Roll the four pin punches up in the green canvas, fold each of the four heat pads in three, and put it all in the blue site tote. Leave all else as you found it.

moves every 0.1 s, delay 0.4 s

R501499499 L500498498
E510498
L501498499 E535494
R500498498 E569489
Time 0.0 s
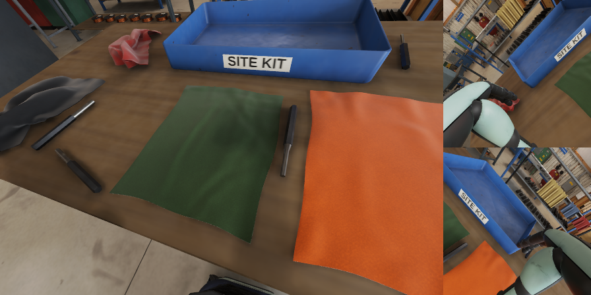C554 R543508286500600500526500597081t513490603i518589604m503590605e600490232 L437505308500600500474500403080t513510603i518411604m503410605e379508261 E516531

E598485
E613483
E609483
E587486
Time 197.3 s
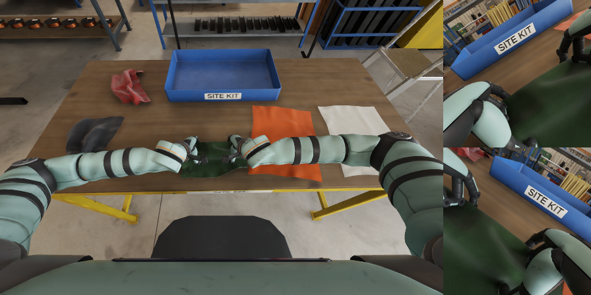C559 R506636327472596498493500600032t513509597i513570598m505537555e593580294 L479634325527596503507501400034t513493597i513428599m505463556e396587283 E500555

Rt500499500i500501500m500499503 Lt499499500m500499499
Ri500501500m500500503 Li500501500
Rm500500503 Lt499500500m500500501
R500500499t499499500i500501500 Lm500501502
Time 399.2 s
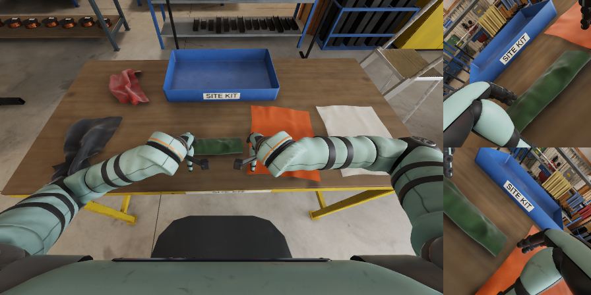C559 R523615314495600500501500600081t513489603i518589604m503590605e600579290 L477615314506600500499500400080t513511603i518411604m503410605e407600277 E500555

B498446477
B498453480
B499464484
R496498499500500499500 L496499499 B499478490
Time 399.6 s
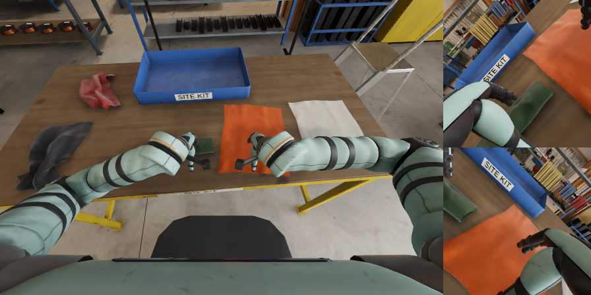C559 R523615313494600500501500600081t513489603i518589604m503590605e596578290 L476615314505600500499500400080t513511603i518411604m503410605e402600276 E500555

R495498499
hold
hold
hold
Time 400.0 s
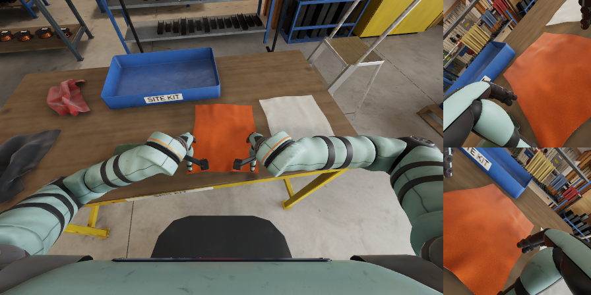C559 R521615314494600500501500600081t513489603i518589604m503590605e595579291 L475615314504600500499500400080t513511603i518411604m503410605e401600277 E500555

hold
hold
hold
hold
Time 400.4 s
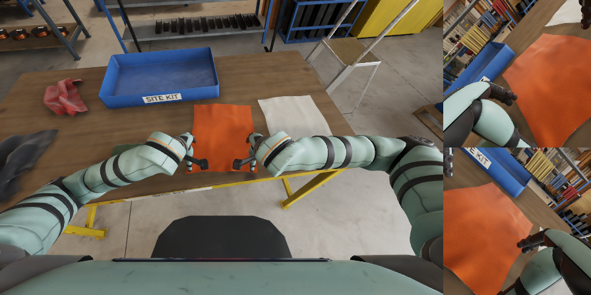C559 R523615313495600500501500600081t513489603i518589604m503590605e600579290 L476615314505600500499500400080t513511603i518411604m503410605e406600277 E500555

hold
Le497495504
Le490481515
Le485467524
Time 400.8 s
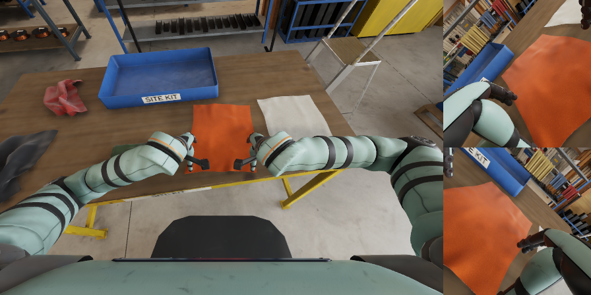C559 R522615313495600500501500600081t513489603i518589604m503590605e599579290 L476615314505600500499500400080t513511603i518411604m503410605e405600277 E500555

Le486461527
Le489459526
Le493461522
Le497475513
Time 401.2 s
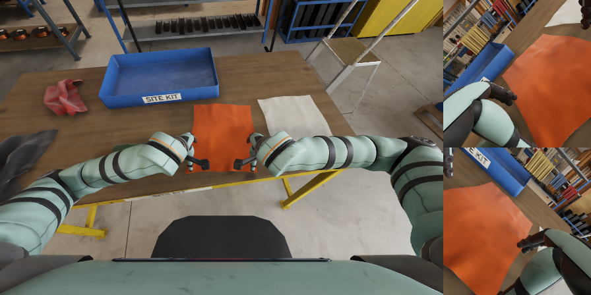C559 R523615313495600500501500600081t513489603i518589604m503590605e599579290 L476615314505600500499500400080t513511603i518411604m503410605e404596280 E500555

hold
hold
hold
R500501499t500501501i500499501m500499500 L500501499t500497501i500501500m500501500
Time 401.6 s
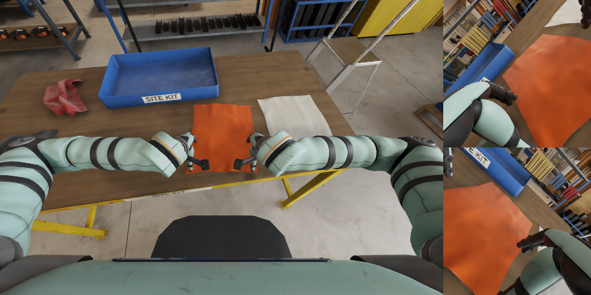C559 R523615313495600500501500600081t513489603i518589604m503590605e599579290 L476615314505600500499500400080t513511603i518411604m503410605e399579291 E500555

R500503499t500507501i500494501m500493500 L500503499t500492501i500506501m500507500
R500505499t500512501i500489501m500488500 L500505499t500487501i500512501m500512500
R500506499t500513501i500487501m500488500 L500506499t500488500i500514500m500512500
R499506499501500501500i500488500m500488500 L501507499t500489500i500512500m500512500
R499507499t500507500i500489500m500488500 L501507499t500488500i500512500m500512500
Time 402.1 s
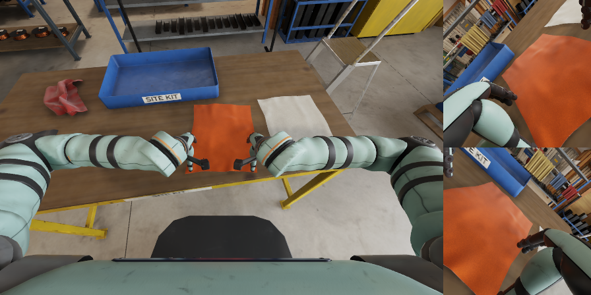C559 R523616313495600500501500600081t513489603i518589604m503590605e599579290 L476616314505600500499500400080t513510603i518411604m503410605e399577292 E500555

R500507499t500503498i500490500m500488500 L500507498501500501500t500487500i500513500m500512500
R500507499t500507499i500489500m500488500 L500506499t500489500i500511500m500512500
R500507499t500509500i500495500m500495500 L500507499t500496500i500502500m500501500
R499507499t500511500i500495500m500495500 L500507499t501487498i499507499m500504499
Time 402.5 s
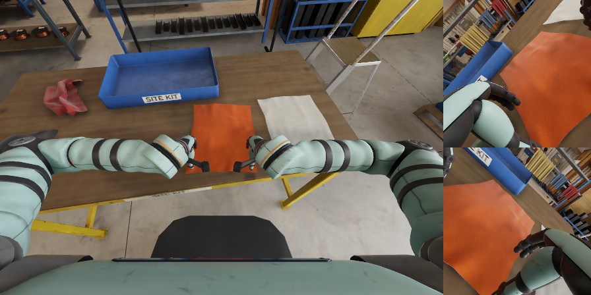C559 R522619313495600500501500600060t513503606i518575606m503577605e599581289 L476619314505600500499500400059t513496604i518426605m503423605e399579291 E500555

R499507499501500501500t500503500i500496499m500498499 L501507498t500498500i500501500m500503500
R500507499t501511498i500489498m500493499 L501507499t500494499i500506499m500505499
R500507499t500502500i500499500m500499500 L500507499t501485496i500512498m500508499
R500507499t500507499i500497500m500498500 L500507499t500503500i500499500m500501500
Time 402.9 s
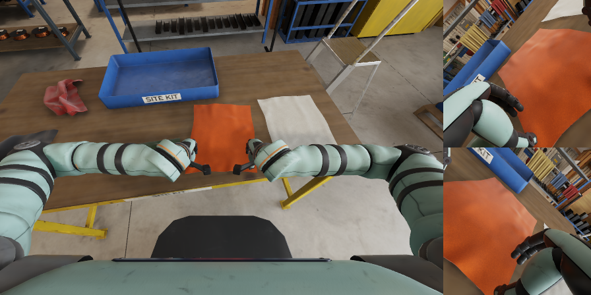C559 R522623313494600500501500600041t513509605i518563606m503563606e600583287 L476623314504600501499501400034t513484605i518438605m503436605e399581289 E500555

R500506499t499499501i500505501m500502501 L500506499i500496501
R500504499 L500504499501499500500
R500503499 L500503499
R500502499t500499500m500501500 L500502499
